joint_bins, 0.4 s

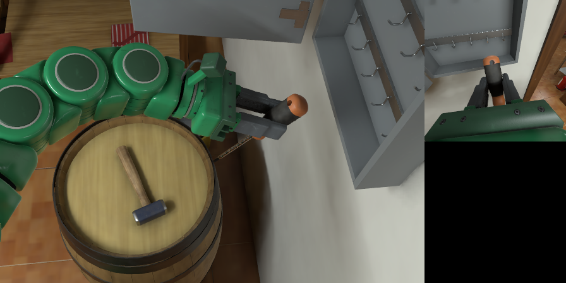R joints -17 -1 -5 23 -59 25 -104, 582 -79 721, 54 -78 -32, -80 -60 10, 33. Camera 219 -220 1307, 41 28 -87, 62 -78 4

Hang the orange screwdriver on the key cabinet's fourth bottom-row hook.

139 132 134 121 119 128 111 1
